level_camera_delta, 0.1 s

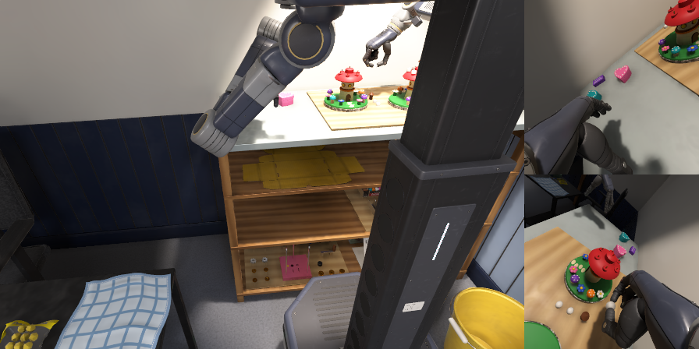R 428 309 1197, 0 100 1, -100 0 -3, 4, tips 18 33 106, 18 59 108, 7 45 64, -10 41 58, -22 41 52. L 25 328 948, 0 100 0, 11 0 -99, 96, tips 15 12 123, 21 -106 124, 4 -106 125, -13 -107 122, -28 -104 102. Base. Camera 1303, -2 55 83, 100 3 0

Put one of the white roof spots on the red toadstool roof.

R459489470499483500496t500503498i501496498m500500500r500499501l501499500 L500500500500500500500
